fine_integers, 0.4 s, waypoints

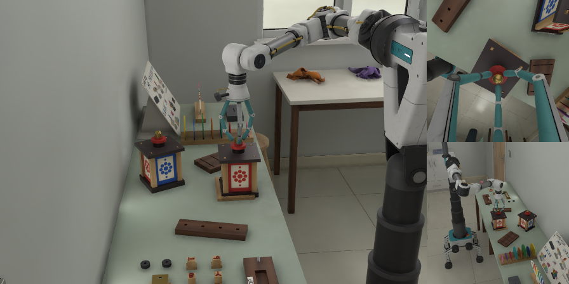R 399 -448 200, 0 0 -100, 2 -100 0, 33, tips 0 -23 199, 21 10 199, -19 13 199. Base. Camera 554 1106 872, -4 -92 -40, -100 6 -3
39871,-44772,20000,31403,257,-69,3317,0,-2286,19869,2073,976,19871,-1936,1274,19899,0,0,0

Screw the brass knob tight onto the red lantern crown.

39907,-44751,20746,31407,263,-70,3862,0,-2603,19963,2325,1364,19958,-2298,1349,19990,-1,-7,2
